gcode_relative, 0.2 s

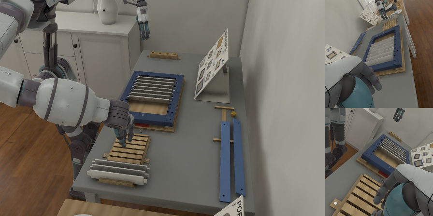R 460 -459 906, 1 -1 -100, 1 100 -1, 12, tips 22 41 153, 30 74 154, 5 74 154. L 342 432 992, 1 0 -100, -46 89 0, 50, tips 22 -23 153, 29 -93 155, 6 -93 154. Base. Camera 757 -1329 1736, -13 80 -59, 99 16 0

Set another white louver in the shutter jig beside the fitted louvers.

T1 G91 G1 X-2.2 Y-42.6 Z-7.8 A-1.9 B-0.1 C0.0 S12.1
T2 G91 G1 X0.0 Y0.0 Z0.0 A0.0 B0.0 C0.0 S49.9
